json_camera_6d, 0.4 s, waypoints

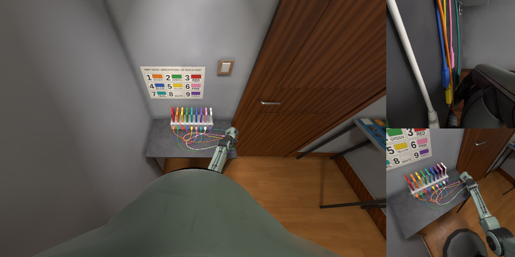R 343 69 1014, 76 27 59, -10 -85 51, 0, tips 22 43 128, 24 69 131, 8 53 79, -13 50 70. Base. Camera 1644, 0 -58 -82
{"arm": {"position": [0.343, 0.069, 1.014], "rotation": [-0.645, 0.449, 0.619, -0.100, -0.852, 0.514], "gripper": 0.000, "thumb": [0.022, 0.043, 0.128], "index": [0.024, 0.069, 0.131], "middle": [0.008, 0.053, 0.079], "ring": [-0.013, 0.050, 0.070]}, "base": [0.000, 0.000, 0.000]}

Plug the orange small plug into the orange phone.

{"arm": {"position": [0.342, 0.050, 0.987], "rotation": [-0.643, 0.451, 0.619, -0.101, -0.851, 0.515], "gripper": 0.000, "thumb": [0.024, 0.059, 0.120], "index": [0.028, 0.053, 0.121], "middle": [0.008, 0.053, 0.077], "ring": [-0.013, 0.051, 0.068]}, "base": [0.000, 0.000, 0.000]}
